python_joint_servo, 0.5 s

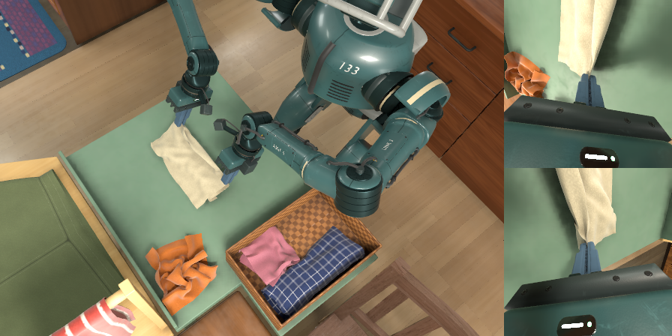R joints 101 52 -107 126 -114 73 -11, 444 -187 53, 41 0 -91, 91 -1 41, 2. L joints 111 17 -116 114 76 -67 11, 440 27 52, 41 -1 -91, -91 0 -41, 2. Torso joints 248. Base. Camera 734 437 1212, -28 -31 -91, -79 61 4
right.servo_j([1.766, 0.916, -1.867, 2.204, -1.982, 1.277, -0.191])
right.gripper.move(0.002)
left.servo_j([1.943, 0.296, -2.017, 1.988, 1.326, -1.166, 0.186])
left.gripper.move(0.002)
torso.move(0.248)
base.move(0.000, 0.000, 0.000)

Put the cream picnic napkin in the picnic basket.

right.servo_j([1.703, 0.949, -1.924, 2.346, -2.180, 1.292, -0.043])
right.gripper.move(0.000)
left.servo_j([1.904, 0.259, -2.059, 2.110, 1.172, -1.201, 0.387])
left.gripper.move(0.000)
